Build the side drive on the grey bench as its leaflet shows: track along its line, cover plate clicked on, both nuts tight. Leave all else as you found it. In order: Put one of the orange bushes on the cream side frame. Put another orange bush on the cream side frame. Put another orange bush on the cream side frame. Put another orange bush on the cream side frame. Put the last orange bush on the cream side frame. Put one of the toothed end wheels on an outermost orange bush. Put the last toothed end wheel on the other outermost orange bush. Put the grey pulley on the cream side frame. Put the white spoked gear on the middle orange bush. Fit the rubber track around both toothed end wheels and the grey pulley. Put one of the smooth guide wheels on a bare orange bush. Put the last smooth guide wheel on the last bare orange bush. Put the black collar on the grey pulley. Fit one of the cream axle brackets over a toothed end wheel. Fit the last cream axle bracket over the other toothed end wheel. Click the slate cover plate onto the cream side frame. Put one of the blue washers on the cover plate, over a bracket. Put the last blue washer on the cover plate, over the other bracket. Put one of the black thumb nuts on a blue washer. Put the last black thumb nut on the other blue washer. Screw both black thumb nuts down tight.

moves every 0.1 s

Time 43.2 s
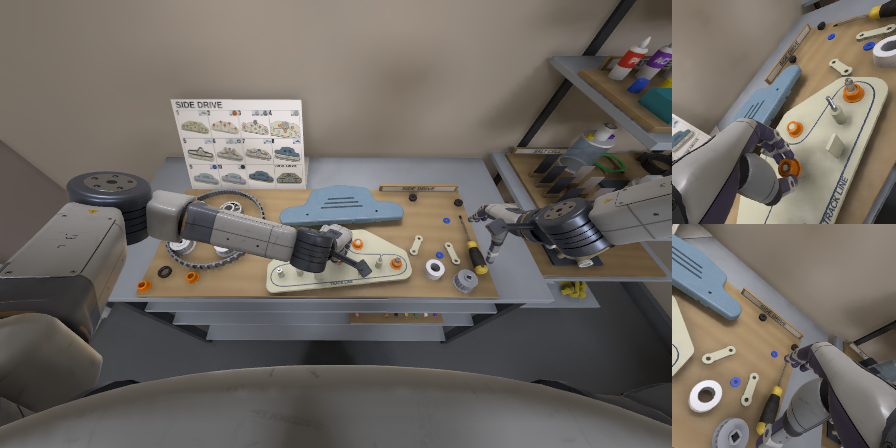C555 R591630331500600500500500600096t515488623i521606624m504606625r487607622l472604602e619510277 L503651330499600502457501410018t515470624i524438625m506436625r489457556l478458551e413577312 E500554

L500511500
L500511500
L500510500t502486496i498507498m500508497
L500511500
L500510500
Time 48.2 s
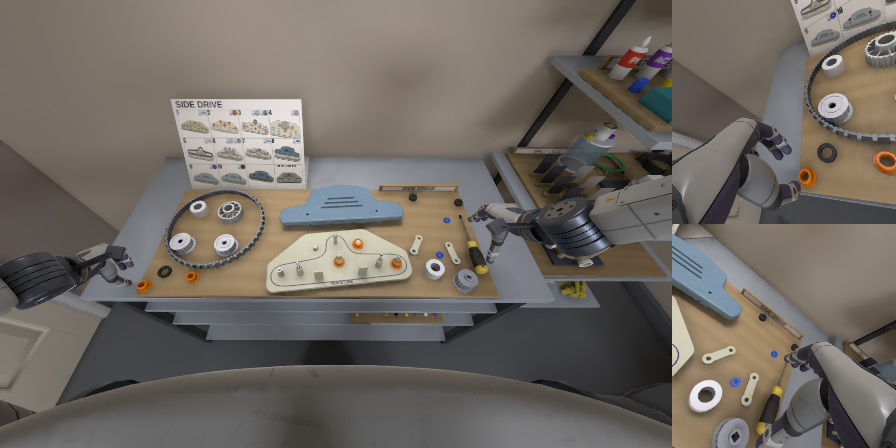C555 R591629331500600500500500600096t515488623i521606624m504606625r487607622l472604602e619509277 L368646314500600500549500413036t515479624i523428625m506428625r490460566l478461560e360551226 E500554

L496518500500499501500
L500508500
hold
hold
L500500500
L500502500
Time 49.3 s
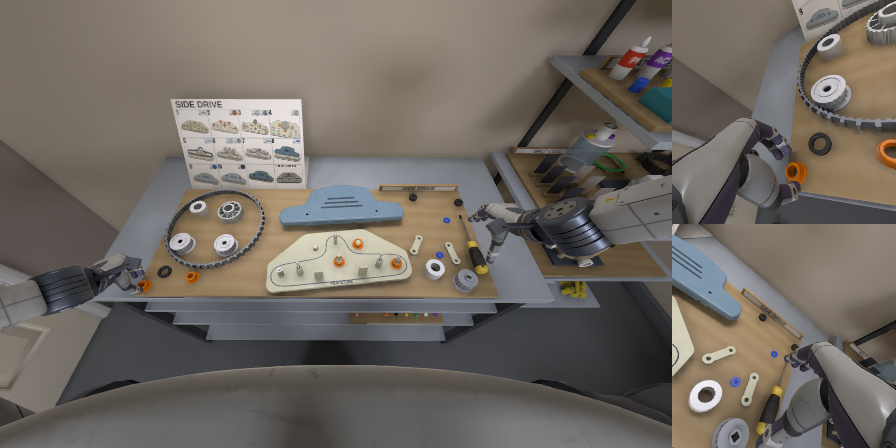C555 R591629331500600500500500600096t515488623i521606624m504606625r487607622l472604602e619509277 L368659315500600499549499413036t515479624i523428625m506428625r490460566l478461560e359554235 E500554

L500517500
L500510499
hold
hold
Lt500495500i500504500m500504500
hold
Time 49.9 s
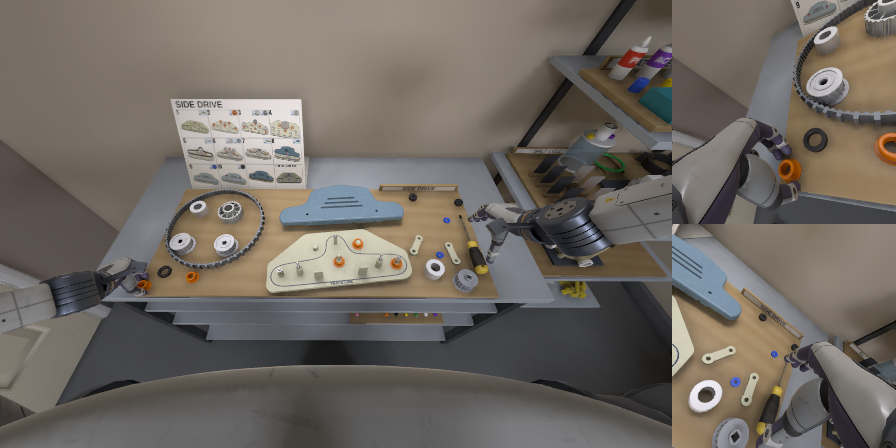C555 R591629331500600500500500600096t515488623i521606624m504606625r487607622l472604602e619509277 L368662315500600499549499413035t515478624i523429625m506428625r490460566l478461560e359555239 E500554

Lt500495500i500504500m500504500
Lt500495500i500504500m500504500
Lt500496500i500504500m500504500
Lt500496500i500504500m500504500
Lt500496500i500504500m500505500
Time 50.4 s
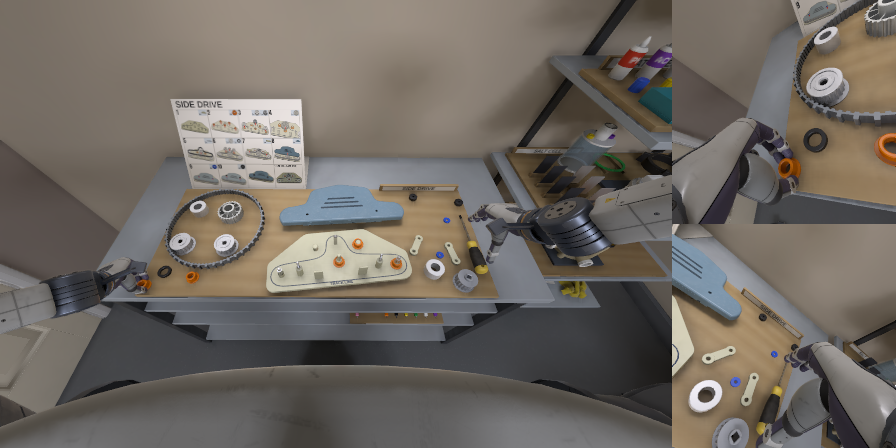C555 R591629331500600500500500600096t515488623i521606624m504606625r487607622l472604602e619509277 L368662315500600500549499413022t515472625i523435625m506434625r490460566l478461560e359555239 E500554

Lt500501500i500504500m500499500
Li500502500m500499500
Lt501492498m500503499r500500499l501500499
Lt502484496i499504499m500507498r500500497l501500497
Lt501488497i499503499m500505498
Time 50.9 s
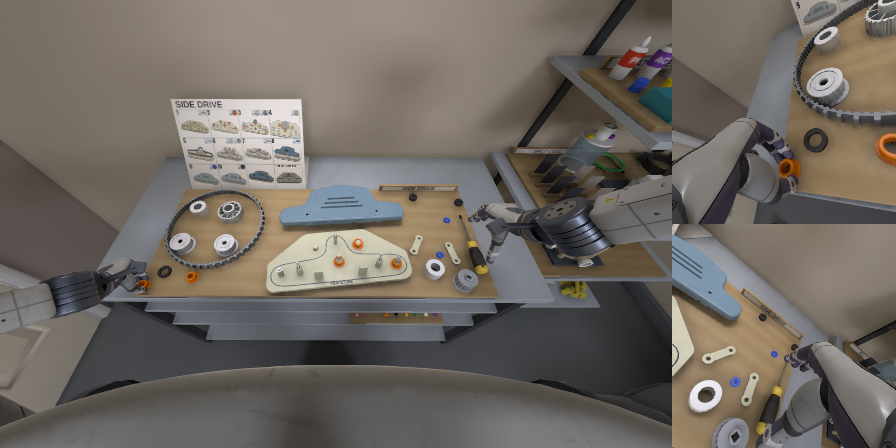C555 R591629331500600500500500600096t515488623i521606624m504606625r487607622l472604602e619509277 L368662315500600500549500413019t515470624i524437626m506435625r490460565l479461559e359555239 E500554

Lt501488497i499505498m500506498r500500497l501500497
Lm499507498r500500497l501500497
hold
Lr500500497l500500498
Lr500499497l500500498
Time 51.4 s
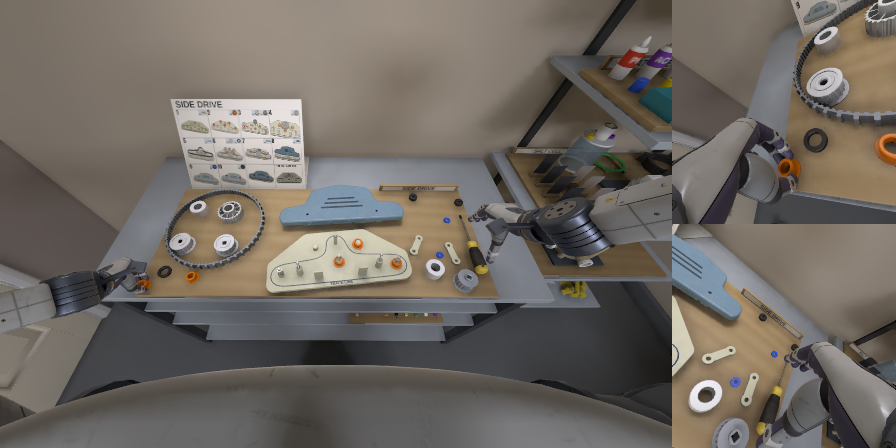C555 R591629331500600500500500600096t515488623i521606624m504606625r487607622l472604602e619509277 L368662315500600500549500413018t515470624i523437625m506436625r490460560l479461555e359555239 E500554

hold
L500495500r500499498l500499498
L502485501
L512479503501502500500
L530479507500507500500t500488497r500499499l500499499
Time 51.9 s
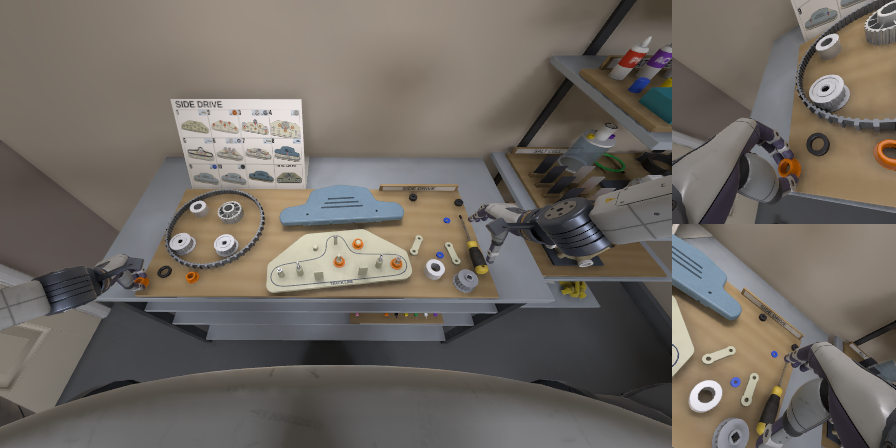C555 R591629331500600500500500600096t515488623i521606624m504606625r487607622l472604602e619509277 L369657315500600500549500413018t515470624i523437625m506436626r490459558l479460552e359554236 E500554

L546484511500510500500
L554490514500512500500
L557494514500512500500r499499499l500499499
L558495514500512500500t501487496m500507497e502507532
L558494514500512500500r499499499e504505538
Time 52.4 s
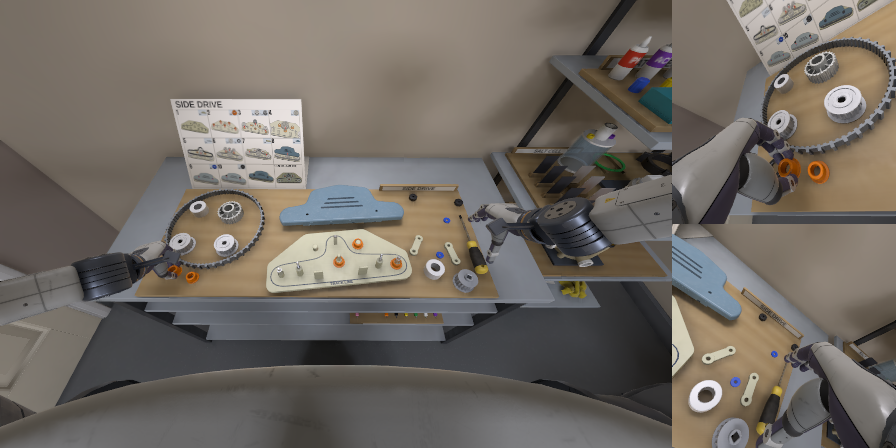C555 R591629331500600500500500600096t515488623i521606624m504606625r487607622l472604602e619510277 L395652321500600500531500405018t515470624i523437625m506436626r490458556l478458551e360556244 E500554

L557493515500513500500e506504539
L558494515500513500500
L559494514500513499500
L558495514500512499500
L557494514500512500500
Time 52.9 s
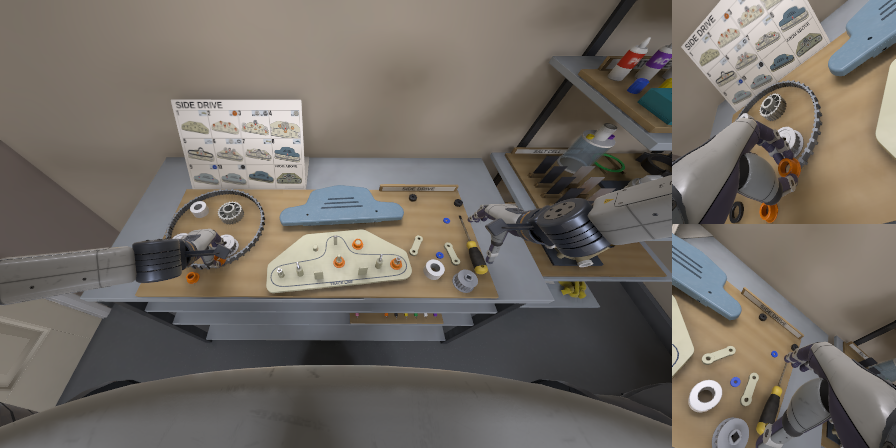C555 R591630331500600500500500600096t515488623i521606624m504606625r487607622l472604602e619510277 L424649329500600500510500400018t515470624i523437625m506436625r489457556l478458551e364560265 E500554

L557494514500512500500e523506548
L558494514500512500500
L558494515500513500500
L557494514500512500500
L558494514500512500500e535501544
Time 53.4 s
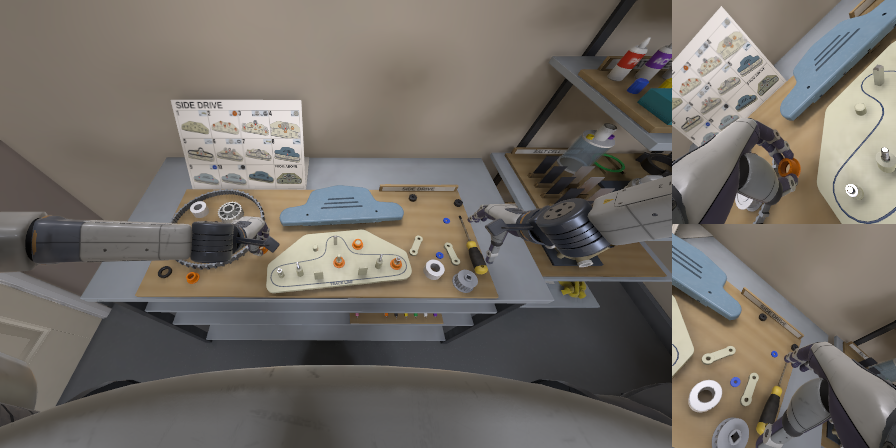C555 R591630331500600500500500600096t515488623i521606624m504606625r487607622l472604602e619510277 L453647335500600500488500401018t515470624i523437625m506436625r489457556l478458551e377563288 E500554

L558494514500512500500
L556494514500512500500
L553494513500512499500t500488496
L544495511500510499500e532497525
L533496508500507500500e526497519
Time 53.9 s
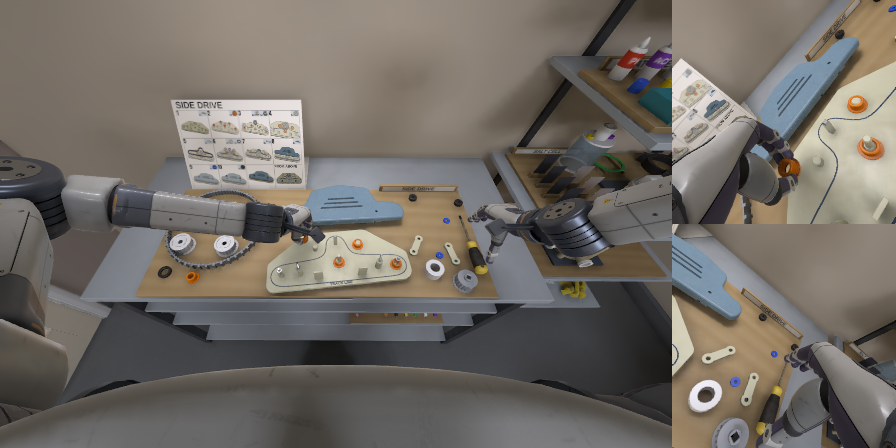C555 R591630331500600500500500600096t515488623i521606624m504606625r487607622l472604602e619510277 L480644342500600500469500405018t515470624i523437625m506436625r489457556l478458551e395563305 E500554

L520497505500504500500
L509499502
hold
Lt500486497i499506499m500508497
Lt500486496i499506498
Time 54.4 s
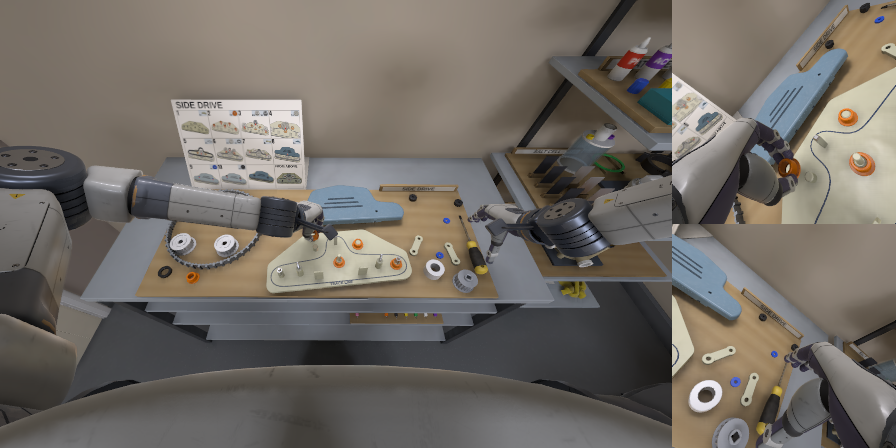C555 R591630331500600500500500600096t515488623i521606624m504606625r487607622l472604602e619510277 L485643343500600500465500406018t515470624i523437625m506436625r489457556l478458551e400563308 E500554

L500501500
L501507497501500500500t501485496i499506498
L502514494
L503519492502501501500
L503520494
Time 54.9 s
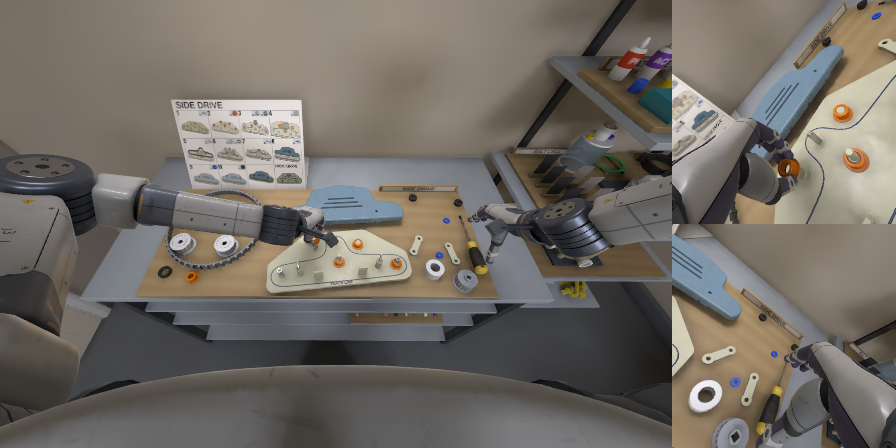C555 R591630331500600500500500600096t515488623i521606624m504606625r487607622l472604602e619510277 L485647342500600501465500406018t514470624i523438625m506436625r489457556l478458551e401567308 E500554

L502517496m500509496
L500513499e505506501
L499511500t501484495i499507498
L500510500
L500511500
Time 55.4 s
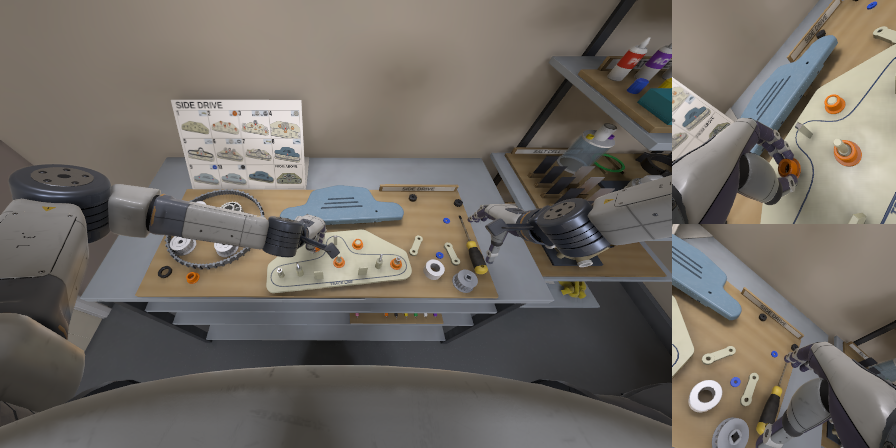C555 R591630331500600500500500600096t515488623i521606624m504606625r487607622l472604602e619510277 L486655341499600502465501406018t514470624i523438625m506436625r489457556l478458551e402571308 E500554

L500510500
L500506500
hold
hold
L500500500t501487496i499505498m500507497
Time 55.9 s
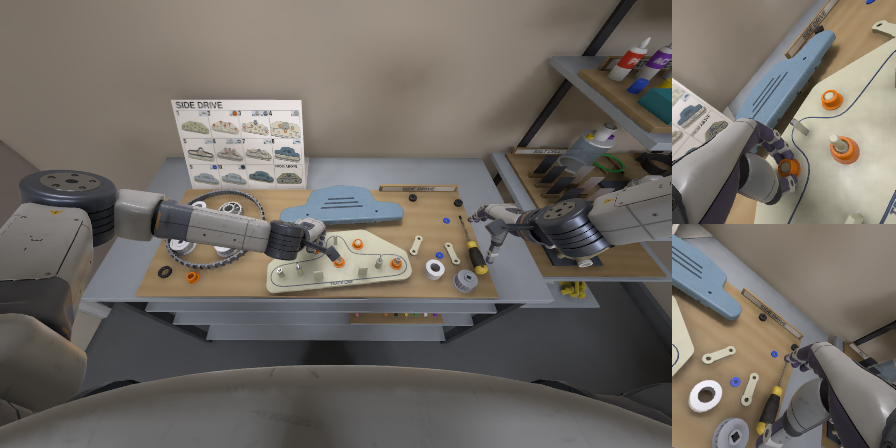C555 R591630331500600500500500600096t515488623i521606624m504606625r487607622l472604602e619510277 L486657341499600502465501406018t514470624i523438625m506436625r489457556l478458551e403573308 E500554

Lt500496499i500502499m500502499
Lt500501500i500499500m500499500
Lt500503500i500497500m500497500
Lt500505500i500495500m500495500
Lt501509500i500491500m500492500r500500503l501502503
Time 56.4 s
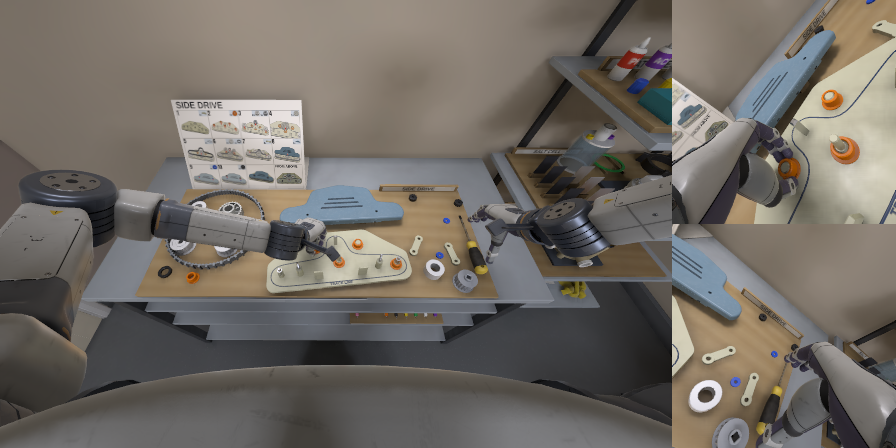C555 R591630331500600500500500600096t515488623i521606624m504606625r487607622l472604602e619510277 L486657341499600502465501406027t514474624i523433625m506431625r489457556l478458551e403573308 E500554

Lt501506500i500493501m500495500r500501504l500501503
Lr501502507l501502505
Li500499500r500500504l500501503
Lr500499504
L500499500r500500502l500500502
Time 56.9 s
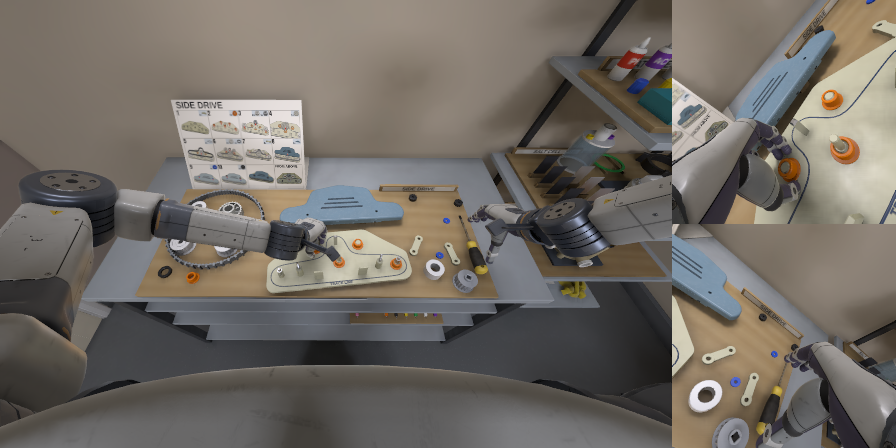C555 R591630331500600500500500600096t515488623i521606624m504606625r487607622l472604602e619510277 L486657341499600502465501406036t515479624i523428625m506427625r490458563l478460556e403573308 E500554

L499491500500499500500r500500502
L496482499500497500500
L486480497500492500500r500501501l501500502
L475485494500487500500r500501501e482492491
L467492492500483500500e482497488
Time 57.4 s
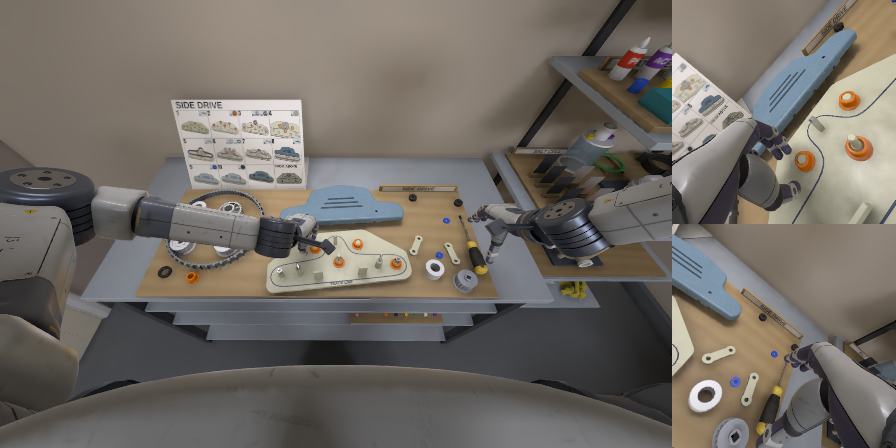C555 R591630331500600500500500600096t515488623i521606624m504606625r487607622l472604602e619510277 L479650339499600502477502403037t515479624i524428625m506427625r490459565l479460559e398570306 E500554

L465497492500481500500r500501501l500501501e481501486
L464500492500480500500e481503485
L464501492500480500500e483503485
L464501491500480500500e484502485
L465500491500481500500
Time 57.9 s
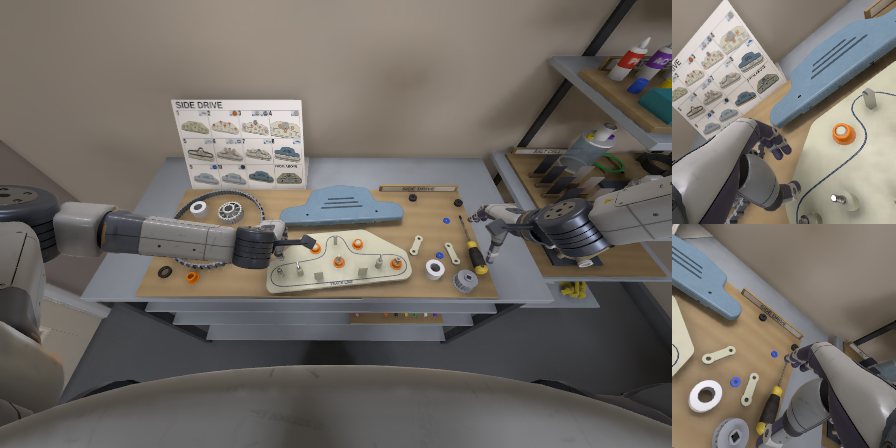C555 R591630331500600500500500600096t515488623i521606624m504606625r487607622l472604602e619510277 L461650335499600502511502401037t515479624i524428625m506427625r490460566l478461560e389571298 E500554

L465500492500481500500
L464500492499480500500
L465501492499480500500
L465501492500480500500e486498485
L465500492500481500500e485496484
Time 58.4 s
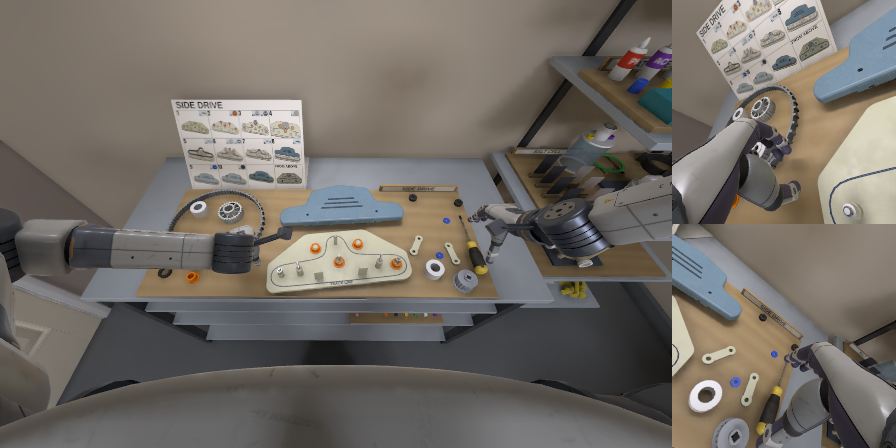C555 R591630331500600500500500600096t515488623i521606624m504606625r487607622l472604602e619510277 L444650331499600501544501410037t515479624i524428625m506427625r490460566l478461560e381571290 E500554

L464500492500481500500e486495484
L464500491500481500500
L464501491500480500500
L464500492500480500500
L464500492500480500500
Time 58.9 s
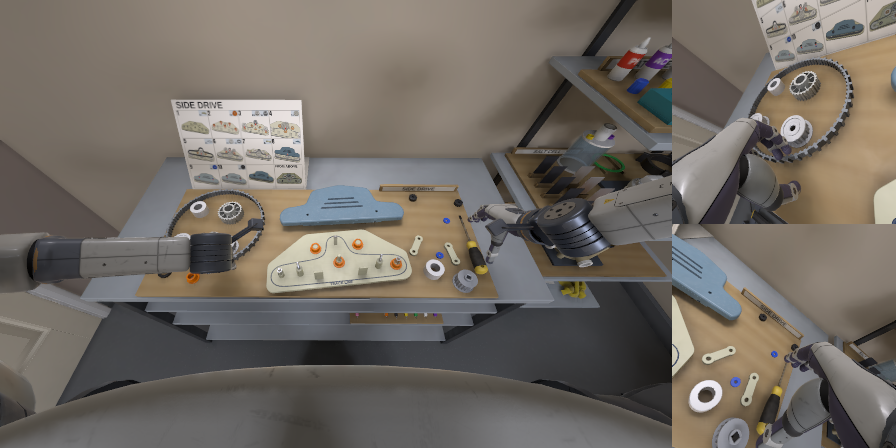C555 R591630331500600500500500600096t515488623i521606624m504606625r487607622l472604602e619510277 L426650327499600501571501430037t515479624i524428625m506427625r490460566l478461560e374569281 E500554

L464500492500480500500
L465501491499481500500
L465500492500481500500e491493485
L465500492500481500500e491492485
L467500493500482500500e492493486
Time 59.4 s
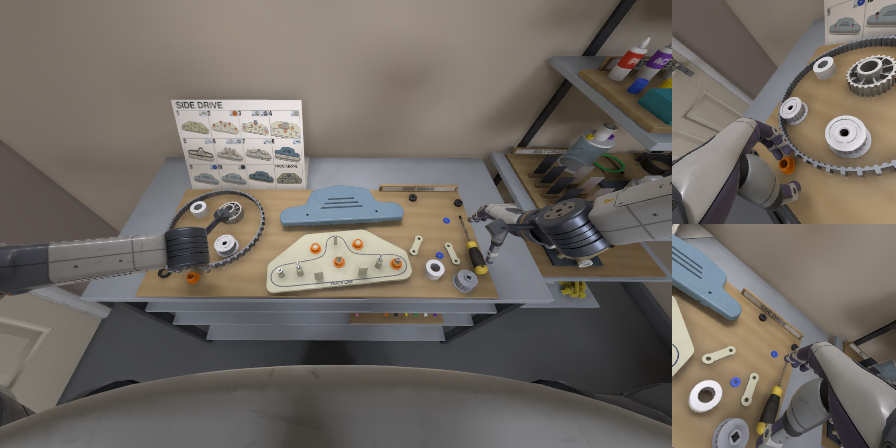C555 R591630331500600500500500600096t515488623i521606624m504606625r487607622l472604602e619510277 L408650322500600501590501457037t515479624i524428625m506427625r490460566l478461560e368567272 E500554

L470500493500483500500e493494487
L477500495500487500500
L483500496500491500500
L492500497499495500500
L497500499
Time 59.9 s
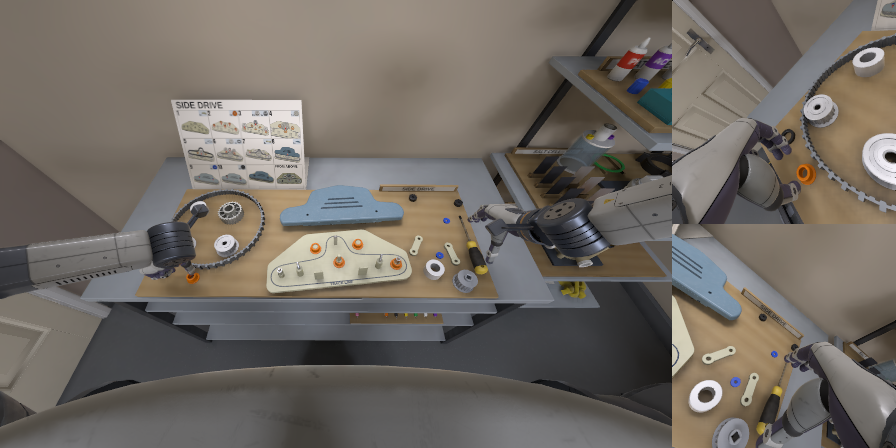C555 R591630331500600500500500600096t515488623i521606624m504606625r487607622l472604602e619510277 L399650320500600500597500474037t515479624i524428625m506427625r490460566l478461560e366565267 E500554

hold
hold
hold
L499509501
L499518502501501500500
L499524502
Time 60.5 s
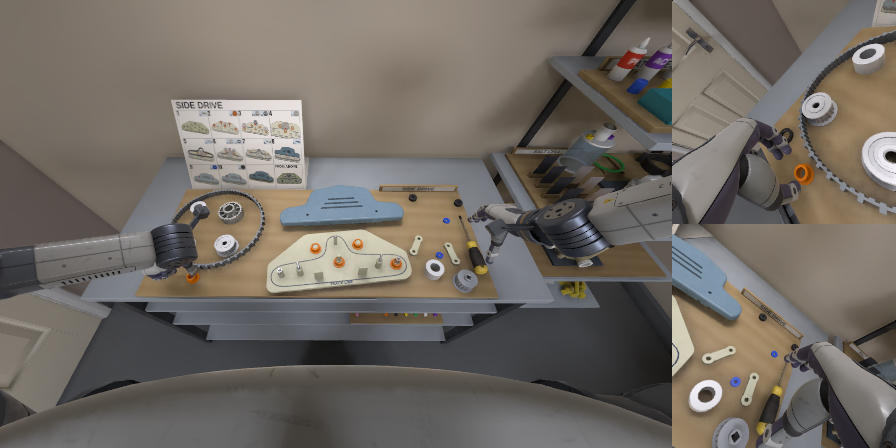C555 R591630331500600500500500600096t515488623i521606624m504606625r487607622l472604602e619510277 L399653321500600500596500473037t515479624i524428625m506427625r490460566l478461560e367566268 E500554

L499523502
L500521501
L500517500
L500510499
hold
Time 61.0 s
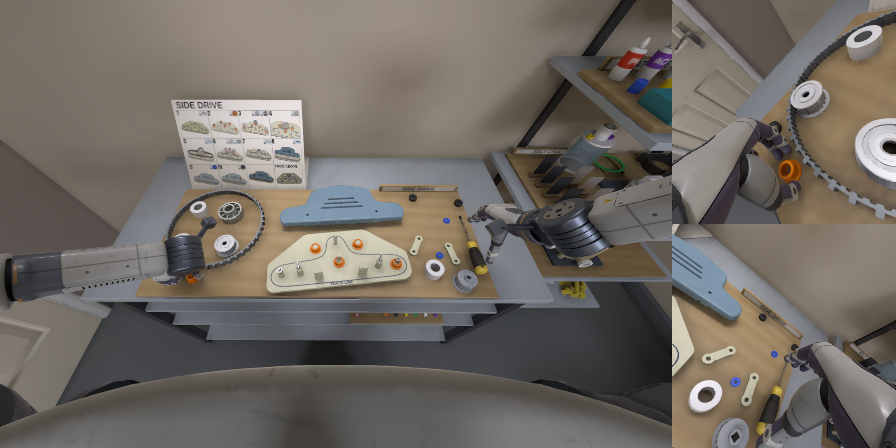C555 R591630331500600500500500600096t515488623i521606624m504606625r487607622l472604602e619510277 L399663321500600501596500473037t515479624i524428625m506427625r490460566l478461560e369570271 E500554

hold
hold
Lt500495500i500504500m500505500
hold
Lt500495500i500504500m500505500
Lt500496500i500504500m500505500
